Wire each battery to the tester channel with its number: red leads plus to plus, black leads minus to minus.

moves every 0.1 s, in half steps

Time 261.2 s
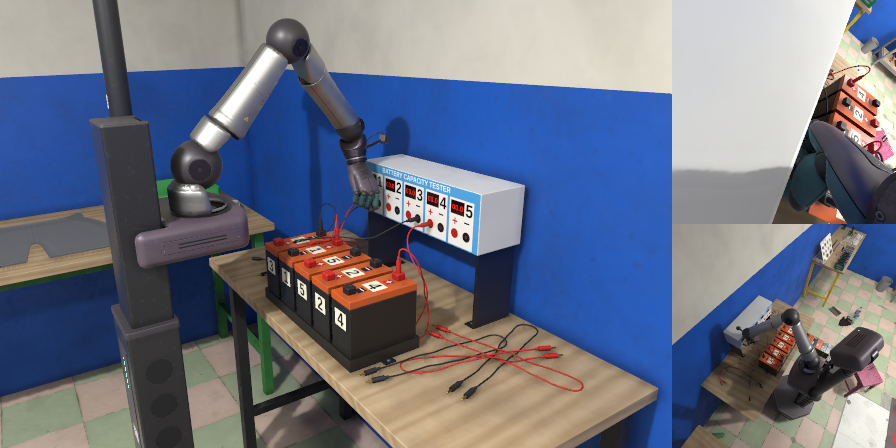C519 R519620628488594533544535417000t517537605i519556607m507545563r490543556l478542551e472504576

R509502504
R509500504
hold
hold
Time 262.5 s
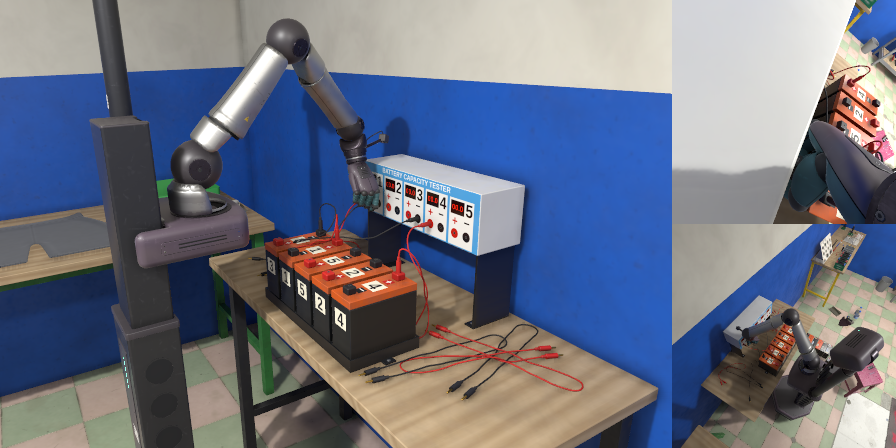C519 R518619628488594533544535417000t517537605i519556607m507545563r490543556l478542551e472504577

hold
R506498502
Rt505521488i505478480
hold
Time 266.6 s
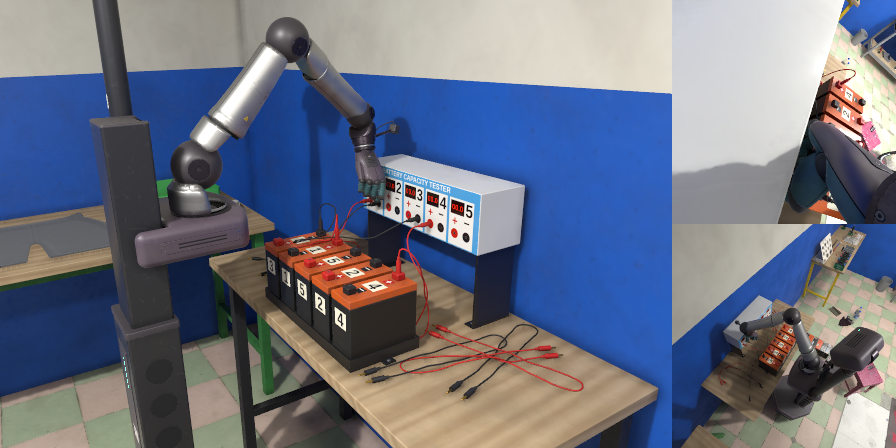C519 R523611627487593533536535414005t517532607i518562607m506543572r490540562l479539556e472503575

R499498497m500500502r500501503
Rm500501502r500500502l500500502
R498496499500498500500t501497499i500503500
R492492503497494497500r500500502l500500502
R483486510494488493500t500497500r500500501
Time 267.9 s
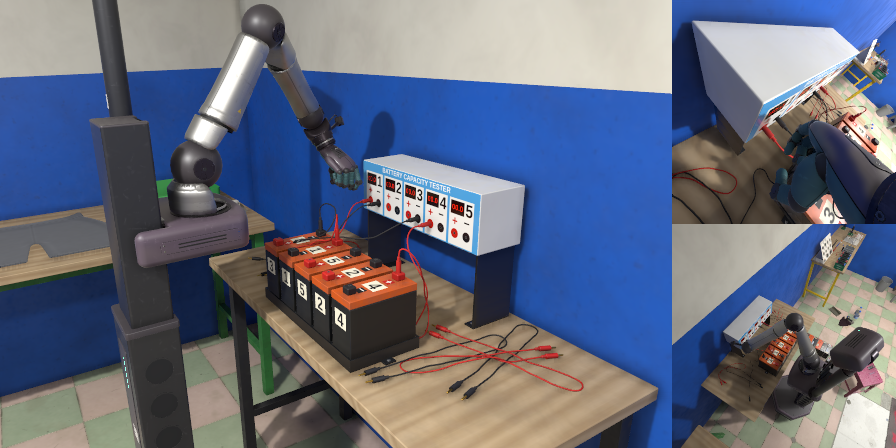C519 R502608640499598519582512443012t517528606i518566608m506544574r490540566l478539560e457495581

R406518547502430470500
R408524544503430473500
R411528541504430476500
R415532538504432480500
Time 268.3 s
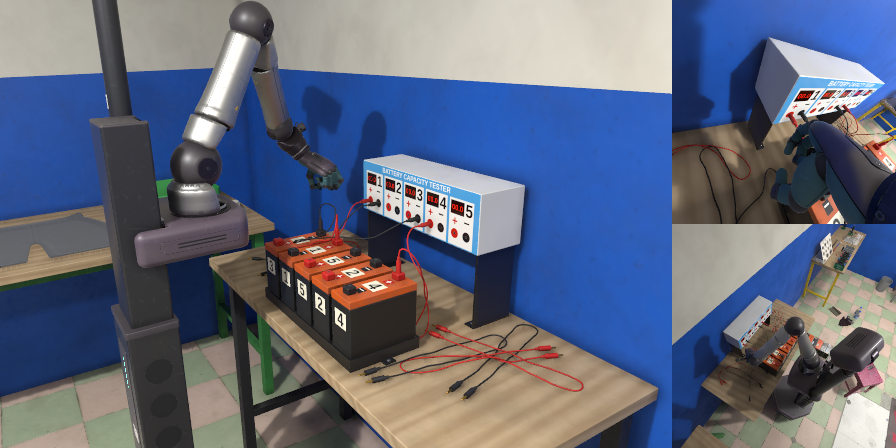C519 R490611647506598520596500473012t517528606i518566608m506544574r490540566l478539560e451494585

R418536535505432483500
R421540534506434485500
R422544530505434489500
R424548531504434491500
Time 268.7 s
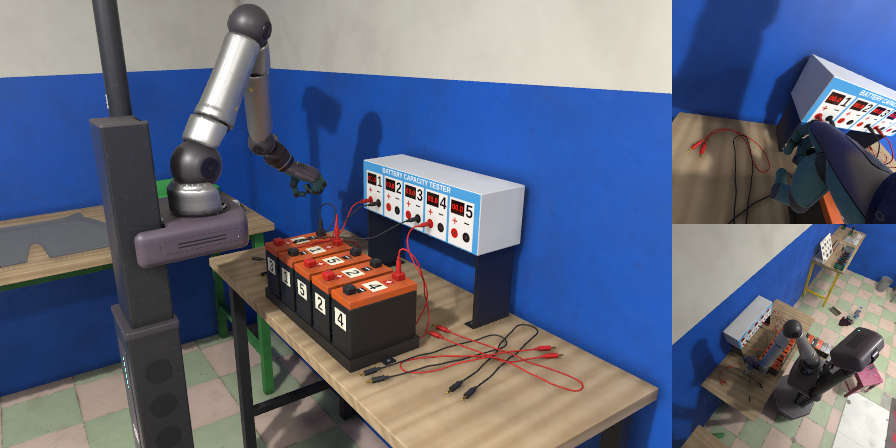C519 R478617653508597525599490508012t517528606i518566608m506544574r490540566l478539560e450495590

R425552529503432493500
R427554530502432494500
R427560530499430497500
R427564530496428498500
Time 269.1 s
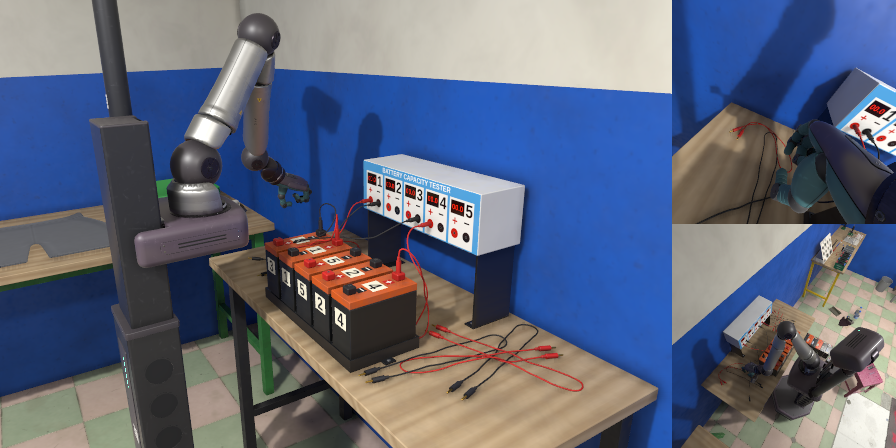C519 R466625658502596528589486542012t517528606i518566608m506544574r490540566l478539560e455501596

R428568532492426499500
R428572532490426498500
R431576534486426496500
R432580532483426495500
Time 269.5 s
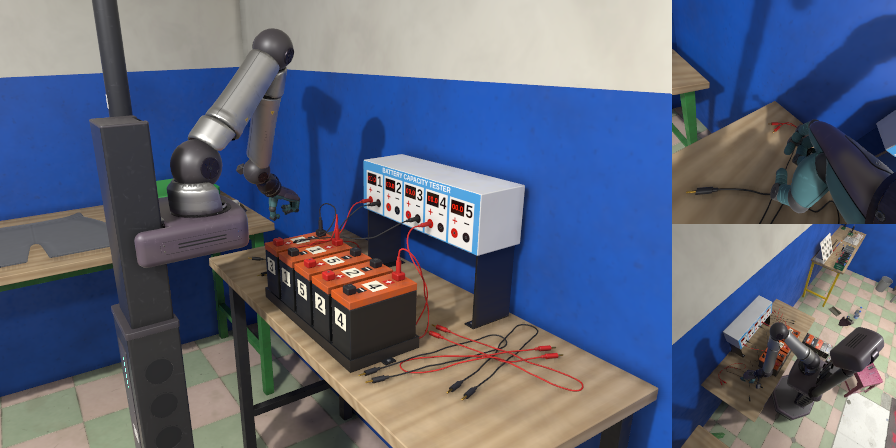C519 R453637663492598521562489577012t517528606i518566608m506544574r490540566l478539560e462510603

R436584534481424494500
R438586534482426492500
R446584531484430491500
R454578526486436492500
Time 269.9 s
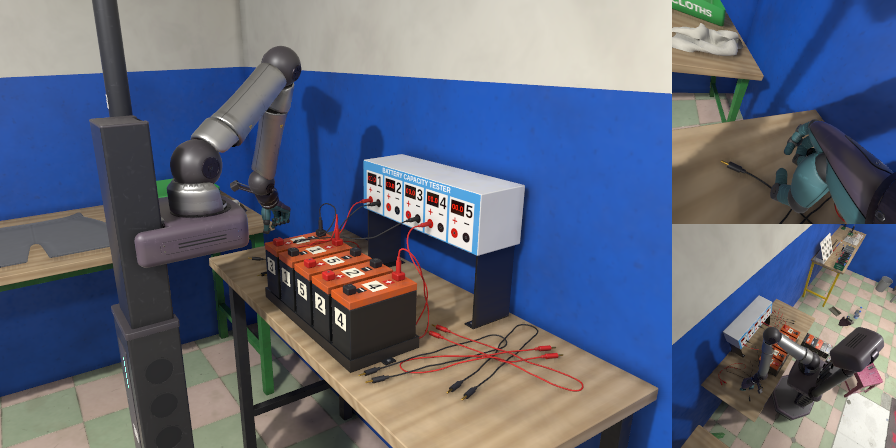C519 R444649668490599508532495595012t517528606i518566608m506544574r490540566l478539560e465520611

R466564518490446493500
R478550510495458496500
R487532505499472497500
hold
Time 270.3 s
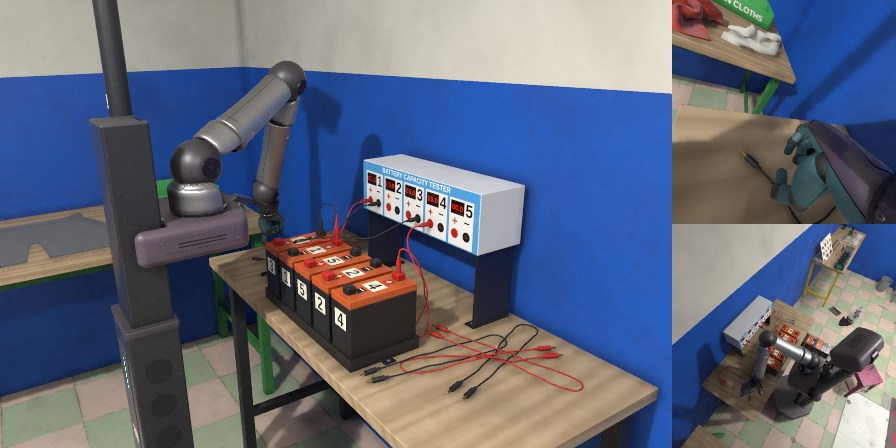C519 R439660671493600500502500600012t517528606i518566608m506544574r490540566l478539560e468528615

R498506499
R499502497500498500500
R499500497
hold
hold
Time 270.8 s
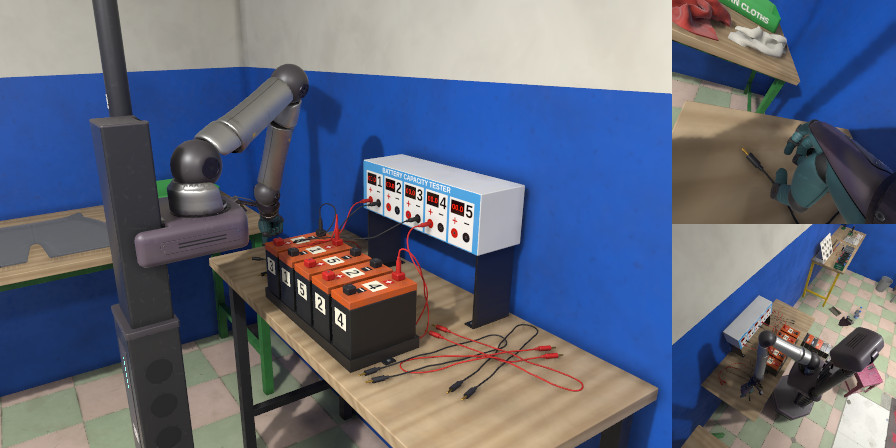C519 R439661671493600500499500600012t517528606i518566608m506544574r490540566l478539560e469530615

R486518496
R473538497
R464562498
R464576498
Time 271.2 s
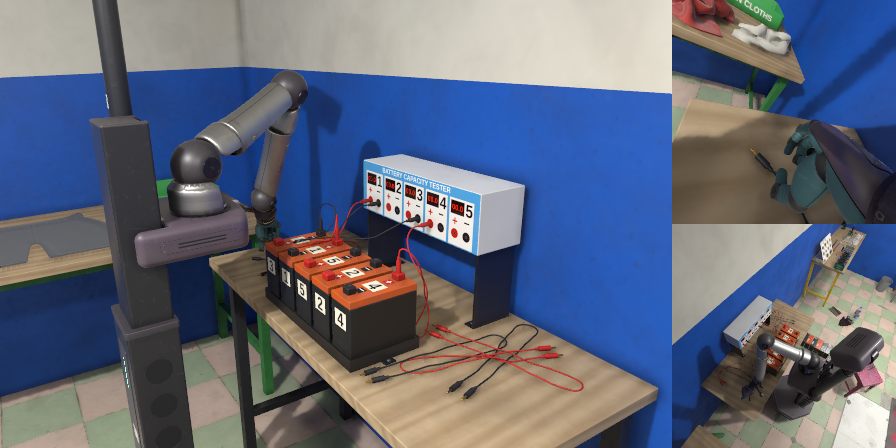C519 R435667671493600500499500600012t517528606i518566608m506544574r490540566l478539560e468534619

R473572497
R484558496
R493534497
hold
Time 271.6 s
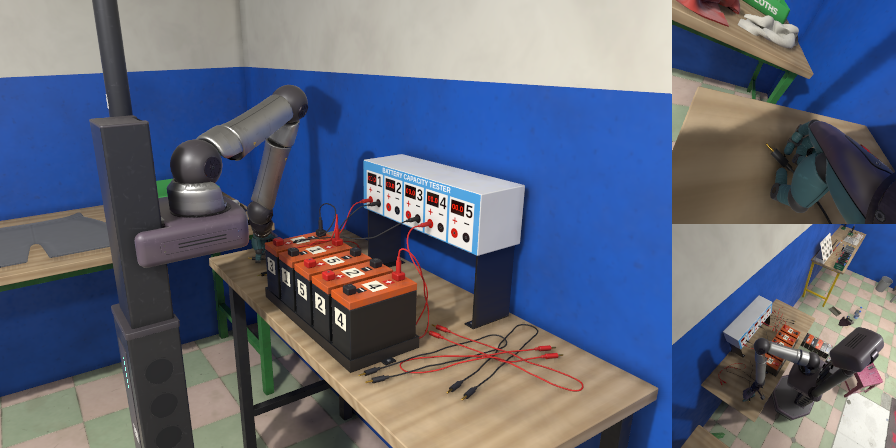C519 R432676671493600500499500600012t517528606i518566608m506544574r490540566l478539560e468543624

hold
hold
hold
Rt500505500i500495500
hold
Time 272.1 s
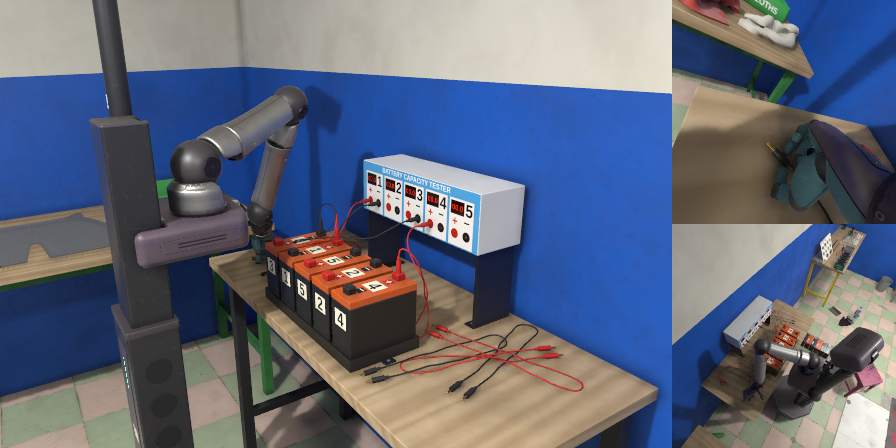C519 R432677671493600500499500600008t517530606i518563608m506544574r490540566l478539560e468544624

Ri500495500
Ri500495500
Rt500501500i500495500
Rt500502500i500495500
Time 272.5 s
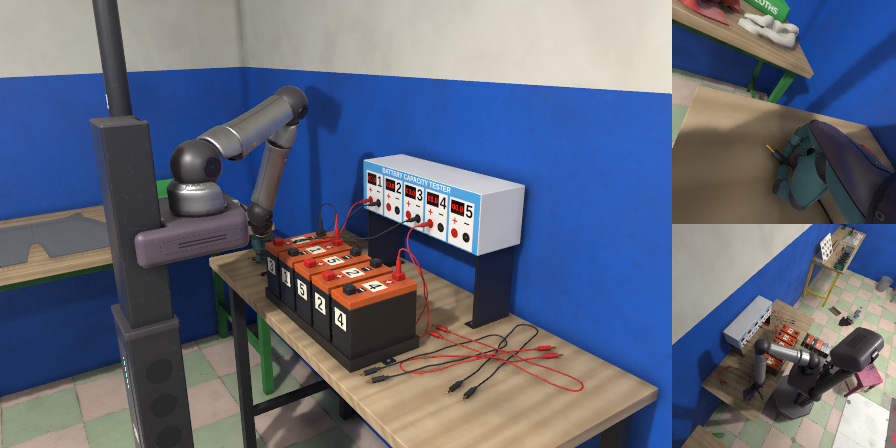C519 R432676671493600500499500600003t517533607i518558608m506544574r490540566l478539560e468544624

R499500497t501502498i501496498
Rt502512493i503488492m500500497r500501498l501501498
R499502497t503521487i504481486r500500497
Rt503522486i503480485m500500497r500500497l501500497
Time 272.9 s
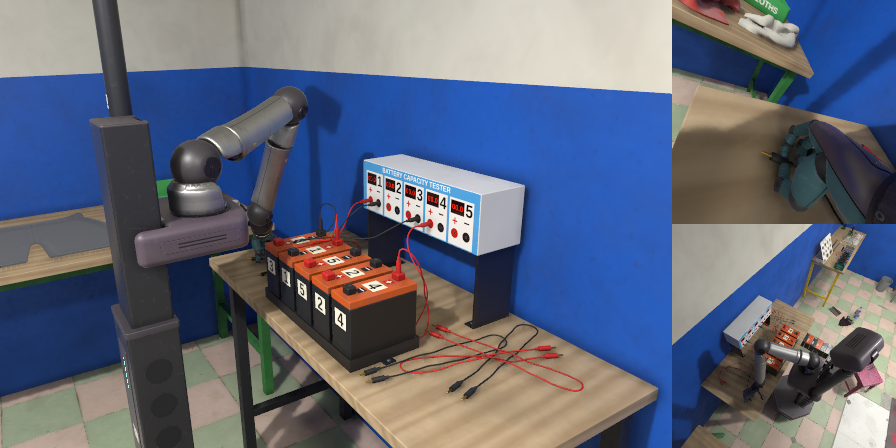C519 R432677671493600500499500600000t517536605i523555607m506544572r490540564l479540558e468544624

Rt504522486i501479485m500500497r500500497l501500497
R499500497t505522487m500500497r500500497
R499502497m500500497r500500497l500500498
Rm500500497r500500497l500500498
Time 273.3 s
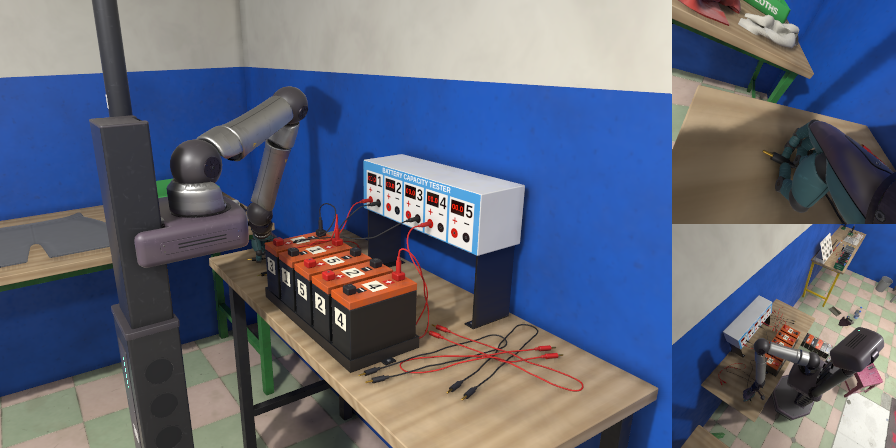C519 R432677671493600500499500600000t516537605i519556607m506544568r490540560l479540554e468544624

R501502498
Rt506522486m500500497r500501497l500501498
hold
Rm500500497l500501498
hold
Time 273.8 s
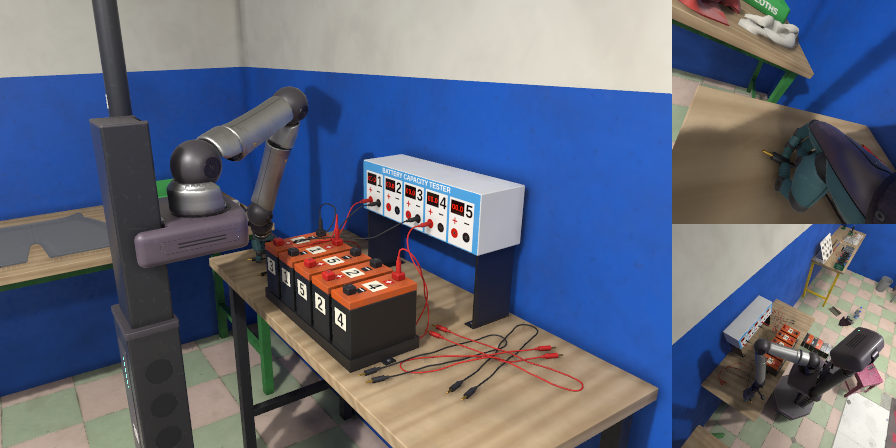C519 R432677671493600500499499600000t516537605i519556607m506544564r490541557l478541552e468545624

Rm500501498r500501499l500501499
hold
R501500498
R501490498r499501499
R502478496
R504458495500500496500
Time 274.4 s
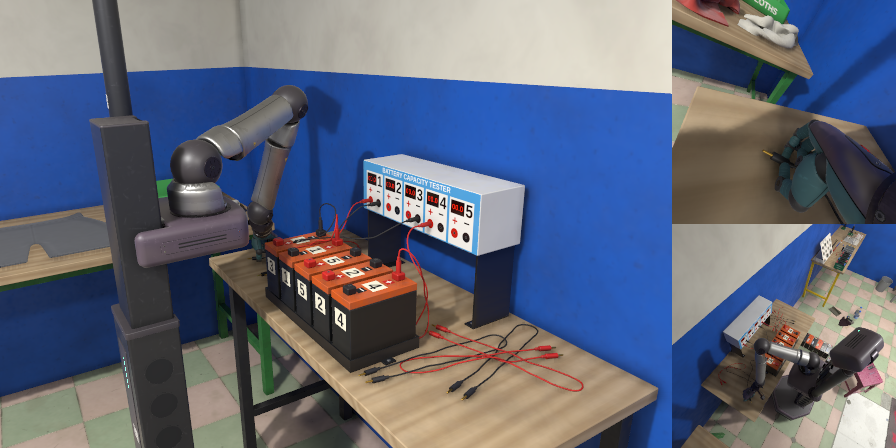C519 R432675671493600500499500600000t516537605i519556608m506545563r490542556l478542551e468543624

R511440494500500489500
R532416492502506479500
R551398487505514474500
R571382482505520467500
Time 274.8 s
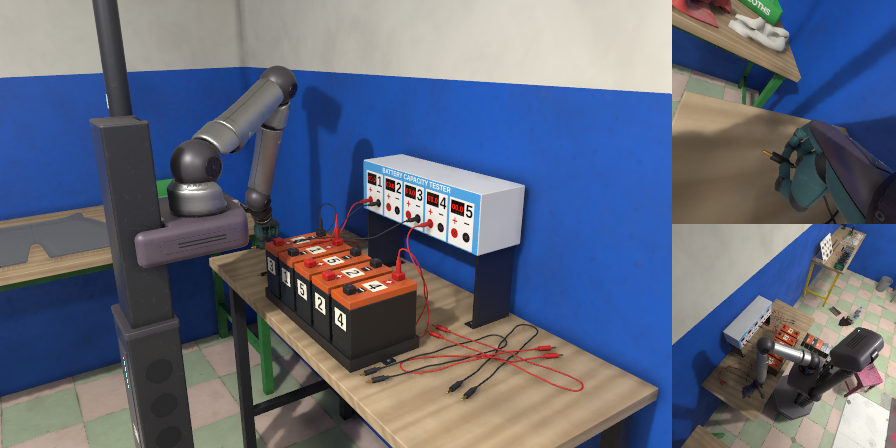C519 R438663670503600502503498600000t516537605i519556608m506545563r490542556l478542551e461531622

R581372478506526466500
R588366476505528463500
R591364475505530463500
R591364475503530462500
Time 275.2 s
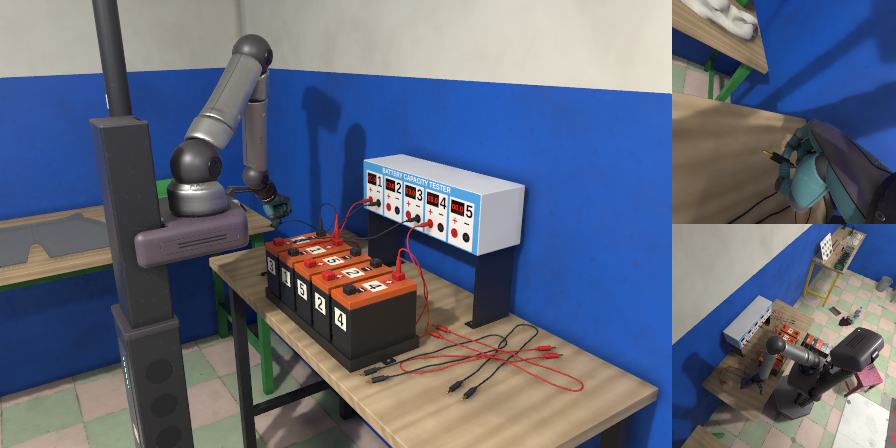C519 R452643667523597503516493598000t516537605i519556608m506545563r490542556l478542551e446511615

R591366475501530461500e397410435
R587370474499530462500
R585374473498530464500t506522486i505478483r500501500
R582378472496532464500
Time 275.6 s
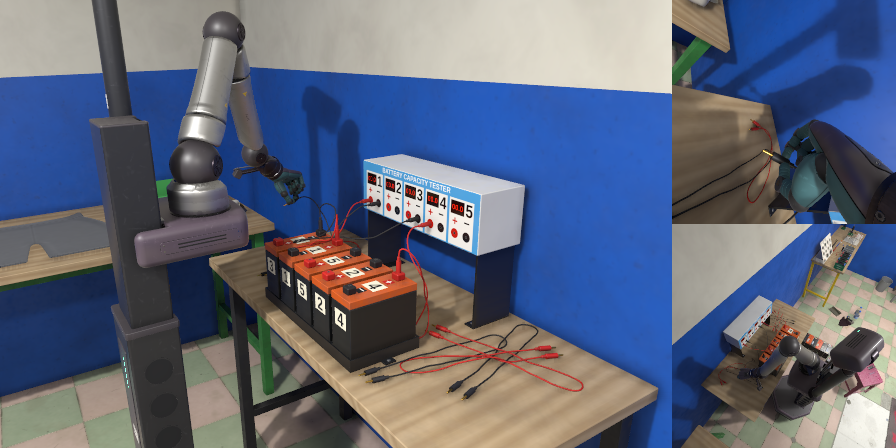C519 R467623663541591498530489595000t516537605i519556608m506545563r490543556l478542551e431498604

R579382473496532464500
R577384472493532465500
R576386469491534464500
R578384465488536462500
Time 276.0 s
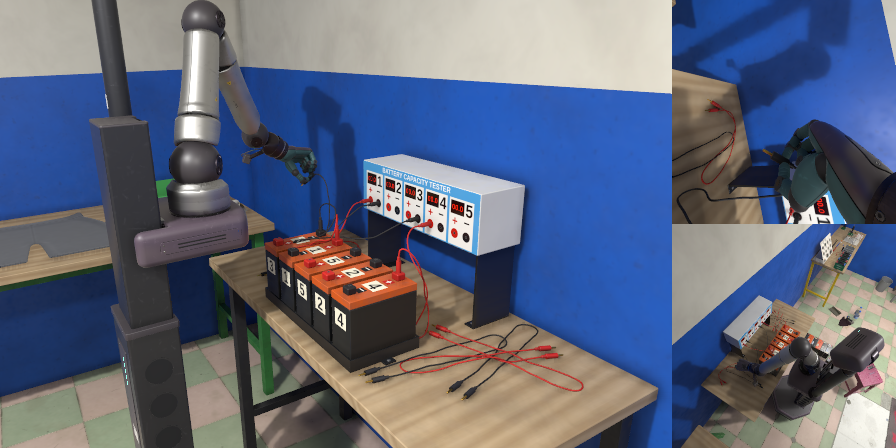C519 R480604659557581487543484589000t517537605i519556608m506545563r490543556l478542551e421492596

R577384461484540461500
R575384456480542461500
R571386450477546462500
R567392444474548463500
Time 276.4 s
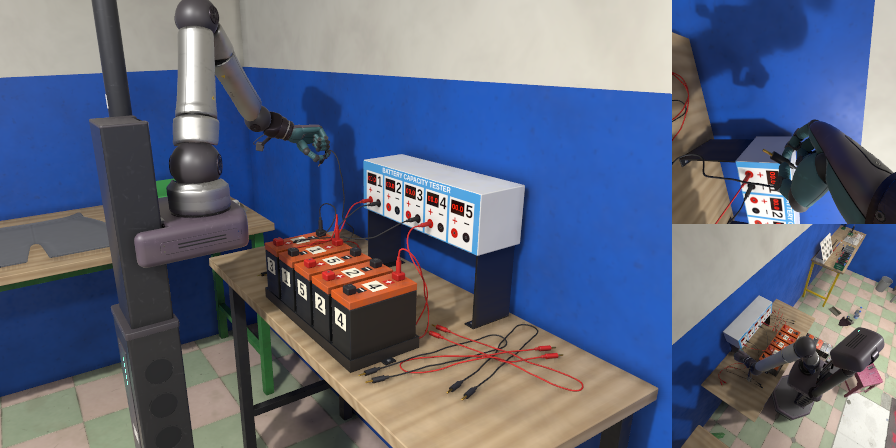C519 R492586652567566466559481579000t517537605i519556608m506545563r490543556l478542551e419490591

R563396438469550465500
R555404432466554466500
R547412424463556469500
R535426417462558473500
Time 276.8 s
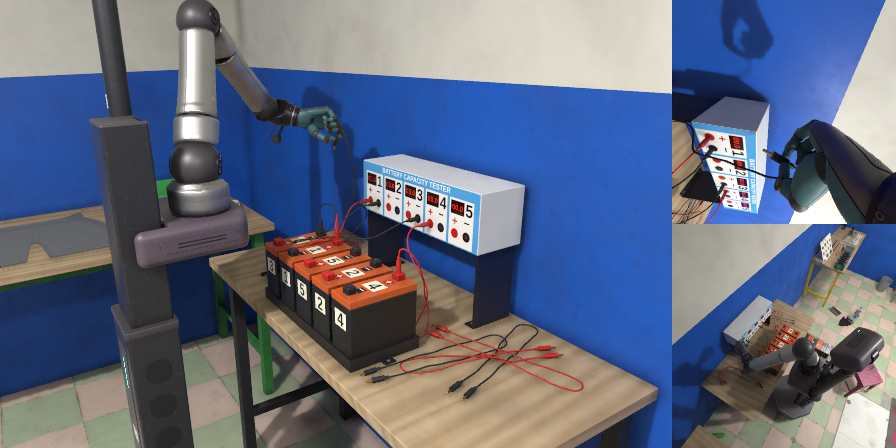C519 R500572643564549441574481565000t517537605i519556608m506545563r490543556l478542551e419491593

R524438408459560478500
R508456399459562483500
R492472390460564487500
R474492381462564493500t506522487
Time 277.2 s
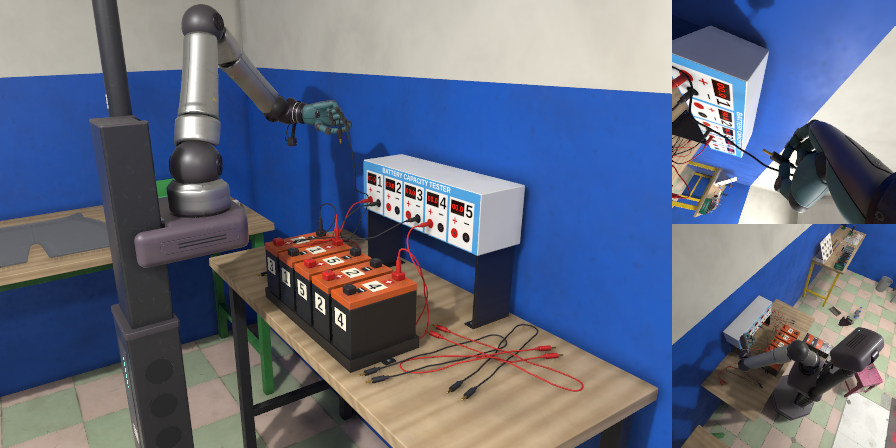C519 R502563625541525412591485538000t517537605i519556608m506545563r490543556l478542551e420494599

R460512374464562498500
R446532371469560502500e505526539
R438550370472556505500
R428568372480552507500
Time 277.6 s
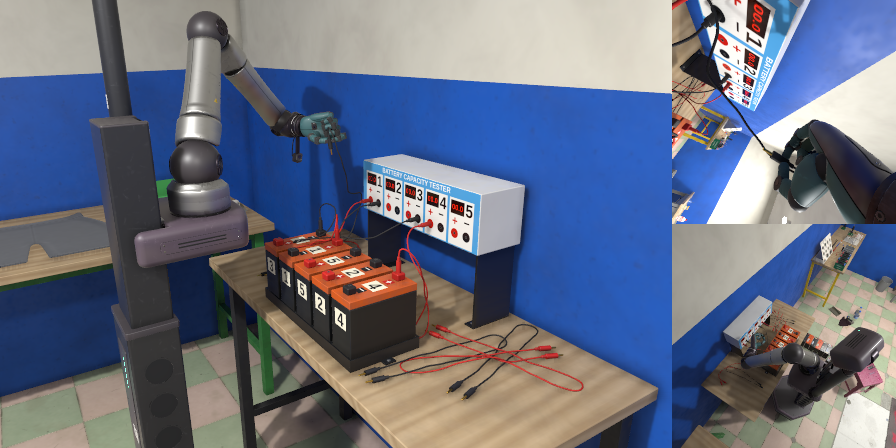C519 R493567605511509401599490511000t518537605i519556608m506545563r490543556l478542551e421497605

R424582377486546507500
R420596381493540506500
R420606390500534506500e511534541
R423620400504524506500e509544551
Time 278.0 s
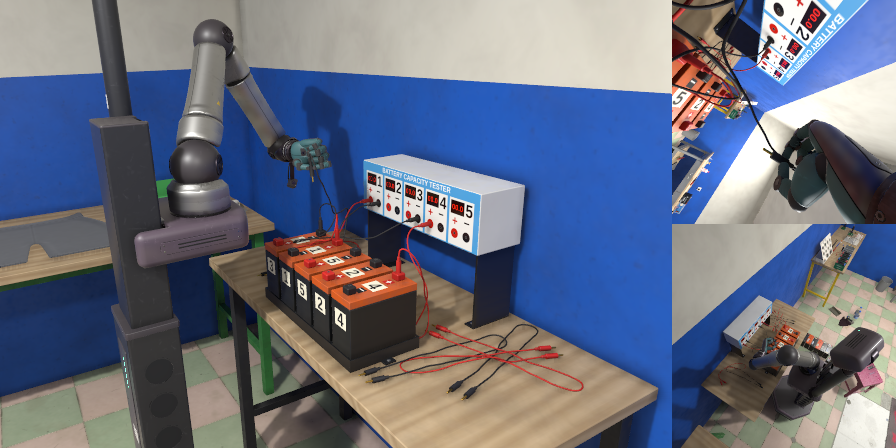C519 R481582587490504401599493490000t518536605i519556608m506545563r490543556l478542551e423502611

R427628411507516505500e507556561
R440632427
R452628443
R469610461504504502500
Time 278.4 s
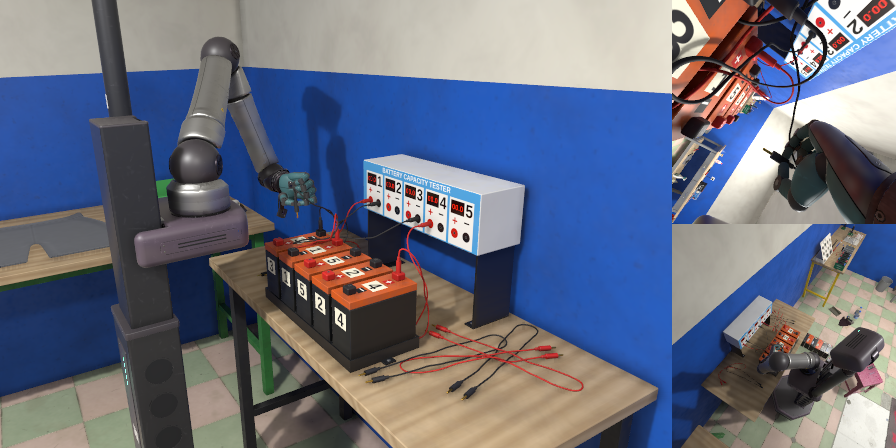C519 R472600577486506401599495485000t518536605i519556608m506545563r490543556l478542551e424512622

R480588474
R491558485
R495536491e500530520
Re495514511
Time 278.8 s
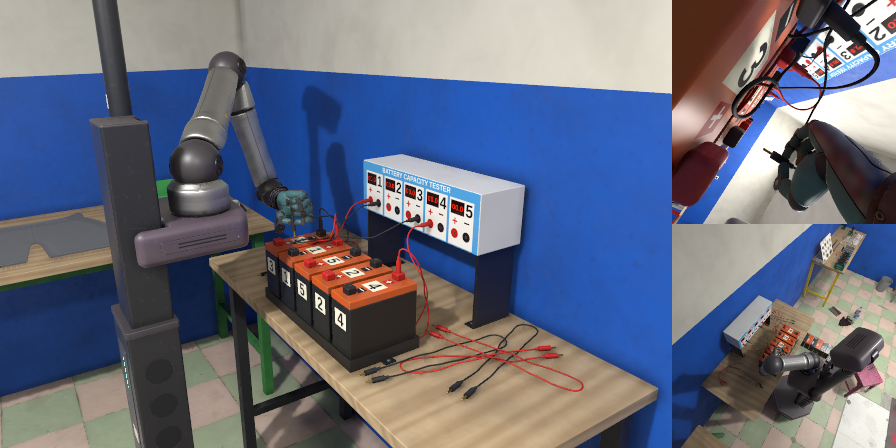C519 R470611574484506401599496484000t518536605i519556608m506545563r490543556l478542551e427521628

hold
hold
Ri506478482
hold
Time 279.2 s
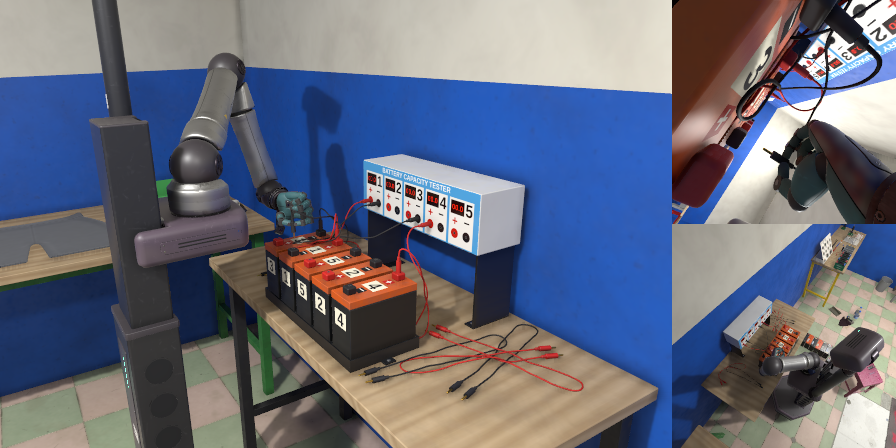C519 R470612574484507401599496484000t518536605i519556608m506545563r490543556l478542551e426522629

hold
R496510498
R494524498501500503500
R494534498500500504500
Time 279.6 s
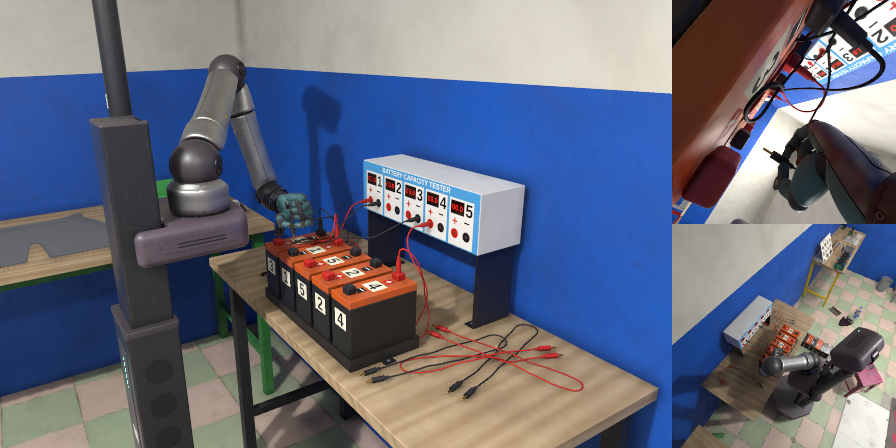C519 R470614574484507401599497484000t518536605i519556608m506545563r490543556l478542551e426523630

R497536497502500505500
R499534497
R499528497
R499520497
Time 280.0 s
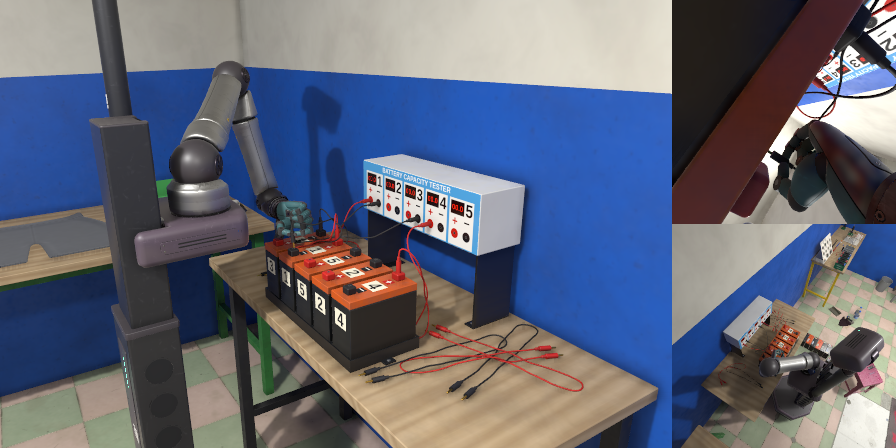C519 R470620574484507401599499484000t518536605i519556608m506545563r490543556l478542551e428527632

hold
hold
hold
R501496498
R501488498
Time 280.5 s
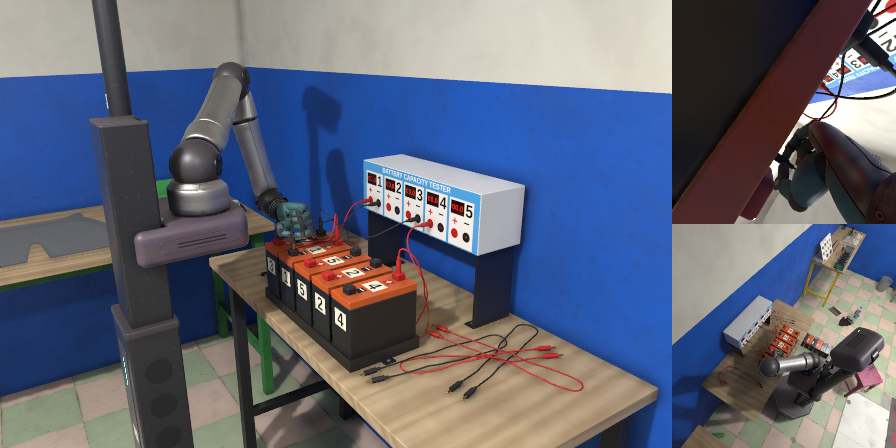C519 R470620574484507402599499484000t518536605i519556608m506545563r490543556l478542551e428528632

R499486497
R499488497
R498494499
R497502501
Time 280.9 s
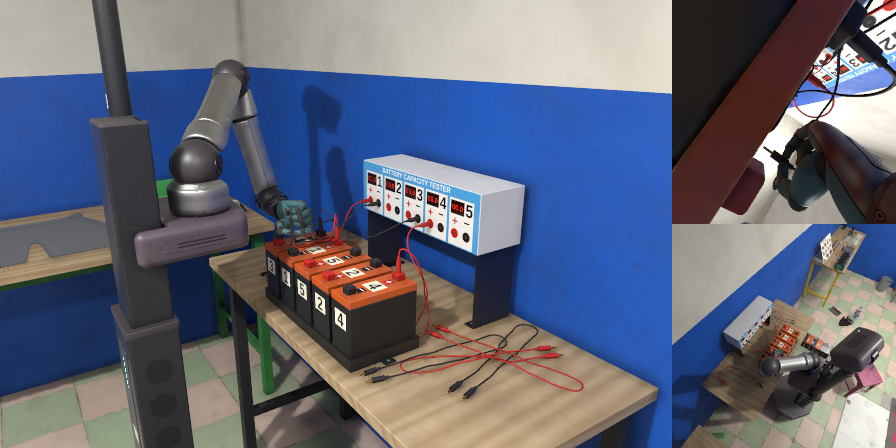C519 R469618574484507402599499484000t519536605i519556607m506545563r490543556l478542551e428526631

R497508501
R498512499
hold
R499506497
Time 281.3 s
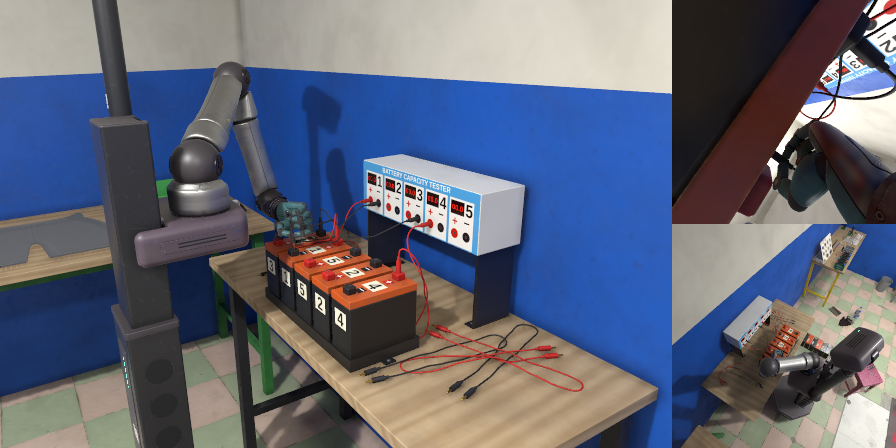C519 R469620575484507402599499484000t519536605i519556607m506545563r490543556l478542551e428528632

Rt505521487i506478481
hold
hold
R501496498e489498500
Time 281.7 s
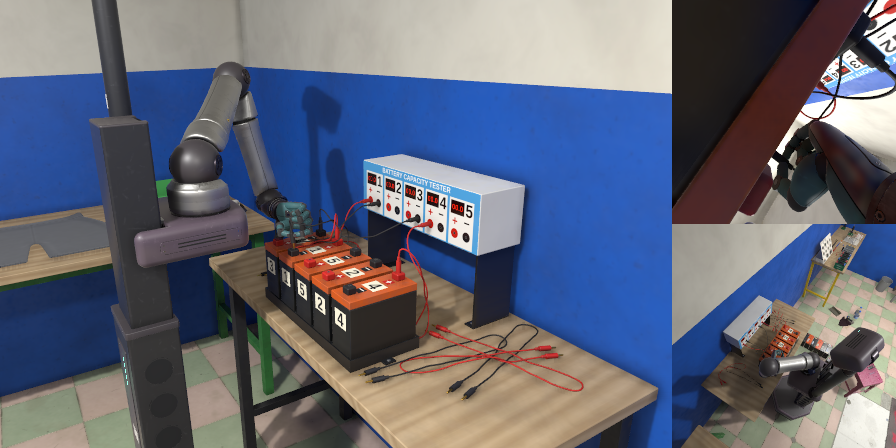C519 R469620575484507402599499484000t519536605i519556607m506545563r490543556l478542551e428528632

R502490496e491492496
R502488494
R501488492t503522488
R501496492
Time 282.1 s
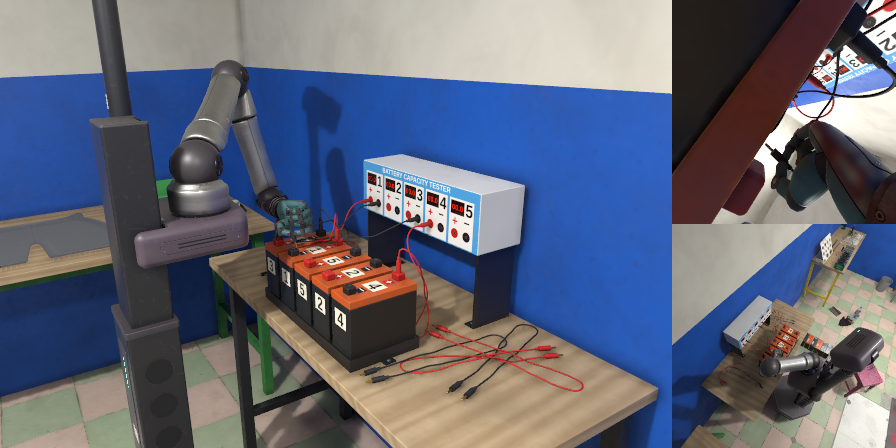C519 R470619574484507402599499484000t521536605i519555607m506545562r490543556l478542551e427527632

R500502489
R501508492
R500510494
R500510496
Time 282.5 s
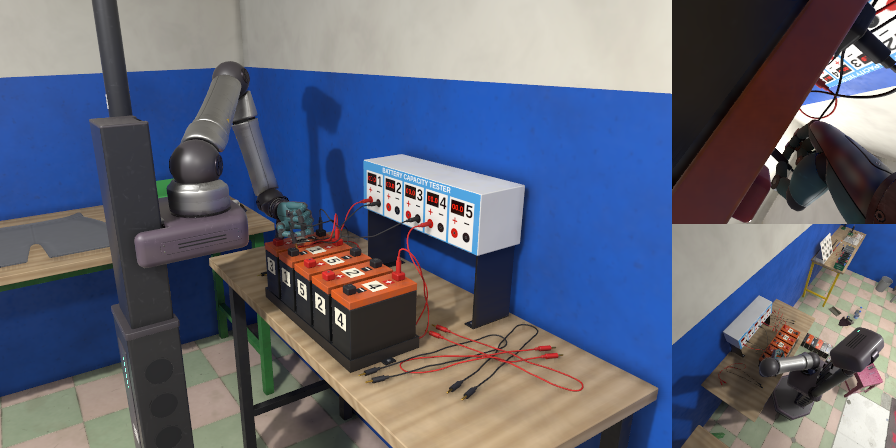C519 R470619574484507402599499484000t521536606i519555607m506545562r490543556l478542551e428528632

hold
hold
hold
R499496497t502522487
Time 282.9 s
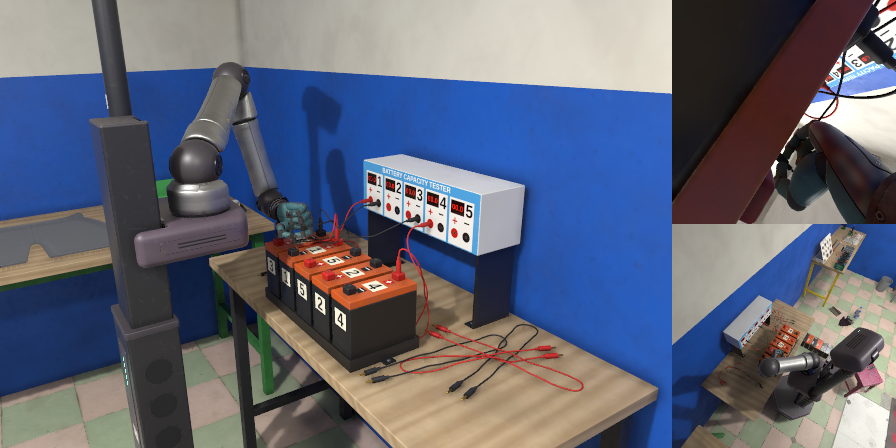C519 R470620573484507402599498484000t520536606i519555607m506545562r490543556l478542551e428528632

R499490497
R498488499
R496488498
R496494500
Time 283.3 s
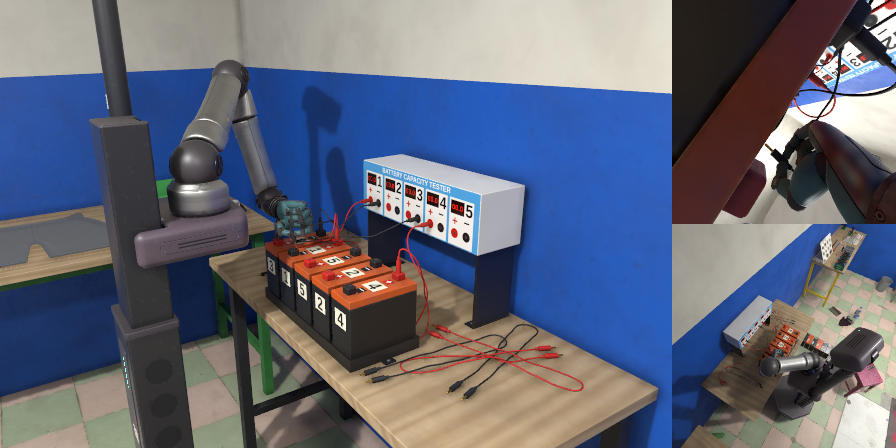C519 R470618574484507402599499484000t520536606i519555607m506545562r490543556l478542551e428527632

R496500500
R496508500
R496512498t501521487
hold
